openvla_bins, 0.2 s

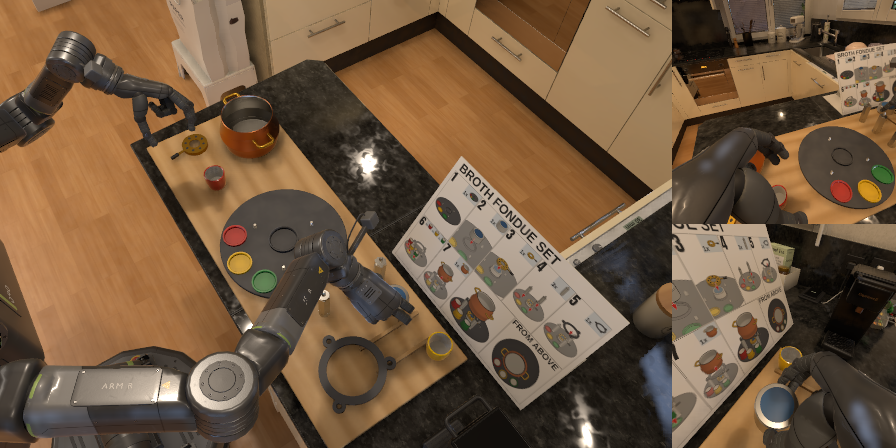R 113 151 1076, 30 25 92, 68 62 -39, 51, tips 15 14 124, 24 81 126, 6 79 125, -10 41 57, -22 41 51. L -337 -188 1100, 29 83 47, -84 46 -29, 66, tips 15 -7 124, 23 -87 126, 6 -88 125, -10 -41 66, -21 -39 60. Base. Camera 1074, 0 -54 -84

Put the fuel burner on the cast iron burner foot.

127 108 98 128 128 128 96 128 128 128 128 128 128 128 128 128 128 128 128 128 128 128 128 128 128 128 128 128 173 128 128 128 128 128 128 128 128 128 128 128 128 128 128 128 128 128 128
